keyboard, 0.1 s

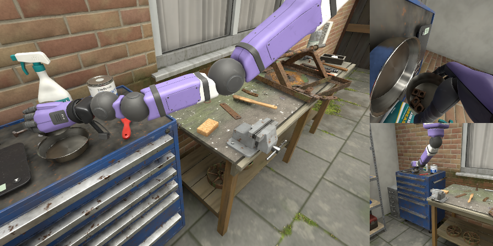R -427 315 467, -66 35 67, -73 -9 -68, 93, tips 16 -12 121, 22 103 119, 5 97 124, -13 93 120, -28 94 102. Base. Camera 601, -2 59 81, 100 4 0

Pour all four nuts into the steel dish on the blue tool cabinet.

> s1 i2 q1 x11 index -1 1 0 middle -1 0 0 ring 2 0 0
